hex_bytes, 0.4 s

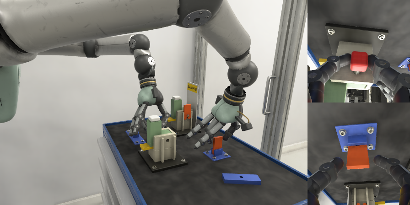R 212 306 648, -12 95 29, -92 0 -38, 44, tips 0 -32 145, 23 101 131, 0 30 147, -23 102 130. L 7 291 691, 17 89 -42, 91 2 41, 17, tips 0 19 144, 23 -82 144, 0 -16 146, -23 -82 144. Base. Camera 370, 0 27 96, 100 0 0

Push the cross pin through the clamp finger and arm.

7FF802809800800800A688008008008008008008008008008008008007267FF86F800800800FAD800800800800800800800800800800800800800800800
